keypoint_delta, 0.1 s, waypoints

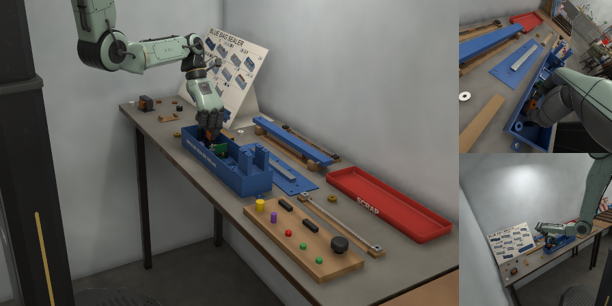R -51 609 1418, -6 99 11, 49 13 -86, 10, tips 20 36 148, 21 77 150, 8 54 76, -14 52 67. Base. Camera 671, 1 43 90, 100 -2 0

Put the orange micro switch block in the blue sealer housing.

R502501497505502491495499509t502518495i502483495m500499501r500499501
